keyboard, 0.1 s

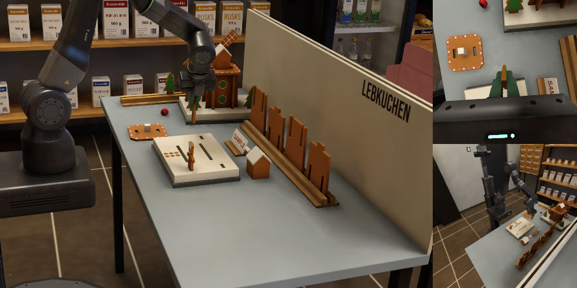R -44 639 1764, -9 90 43, 98 0 22, 7. Base. Camera 775, 2 40 91, 100 -4 0

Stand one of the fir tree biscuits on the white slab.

> d9 f1 s13 q1 x2
